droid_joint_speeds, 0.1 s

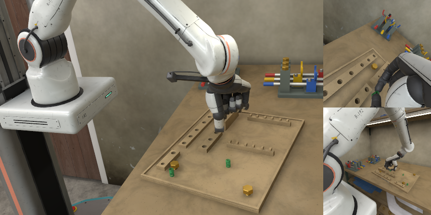R joints 12 40 94 19 76 -150, 602 6 48, 0 0 -100, -5 100 0, 0, tips 25 51 154, 26 79 156, 9 64 89, -14 61 80, -31 59 72. Torso joints 546. Base. Camera 798 -848 541, -36 83 -42, 93 34 -13

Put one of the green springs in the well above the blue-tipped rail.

[-0.36, -0.22, 0.22, 0.22, -0.21, 0.29, 1.00, 0.000, 0.000, 0.000, 0.000, 0.000, 0.000, 0.000, 0.000, 0.000, 0.000, 0.000, 0.000, 0.000, 0.000, 0.000, 0.000, 0.000, 0.000, 0.00]
